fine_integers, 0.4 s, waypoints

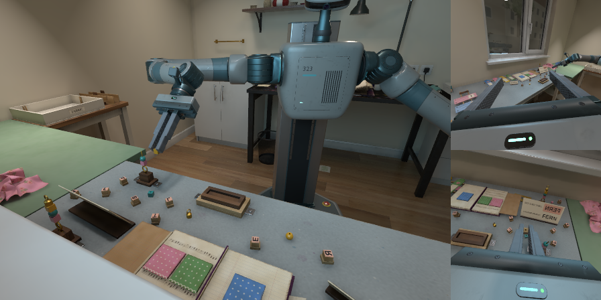R 525 -533 921, 75 -25 -62, -32 -95 0, 13. L 541 299 1092, 42 -91 -7, -88 -42 22, 128. Base. Camera 1091 -286 1192, -89 -9 -44, -9 100 -3
52490,-53317,92126,26676,-4335,12980,1297,54127,29914,109188,16379,-8047,13180,12800,0,0,0

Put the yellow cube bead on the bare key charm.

49197,-59229,92126,26615,-4497,12956,938,54167,29981,109149,16380,-8046,13187,12800,36,-41,-1
